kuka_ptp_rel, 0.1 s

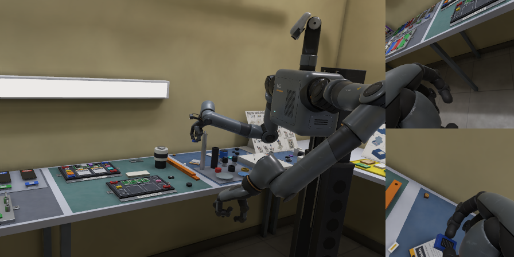R joints -14 23 7 119 -9 -100 75, 380 -487 138, -1 4 -100, 14 -99 -4, 5, tips 17 30 108, 25 58 110, 6 45 64, -14 43 56. L joints 22 98 -70 108 -42 9 115, 439 339 100, 1 0 -100, -84 55 -1, 16, tips 17 -24 108, 26 -69 109, 6 -44 75, -13 -40 66. Torso joints 701. Base. Camera 766 1241 588, -20 -96 -21, -98 19 8

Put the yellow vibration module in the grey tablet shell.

R: PTP_REL {A1 2.44, A2 -0.86, A3 -2.84, A4 -1.70, A5 -1.71, A6 -0.92, A7 1.41}
R: GRIP(0.0)
L: PTP_REL {A1 0.10, A2 0.00, A3 -0.09, A4 0.00, A5 -0.09, A6 0.00, A7 0.10}
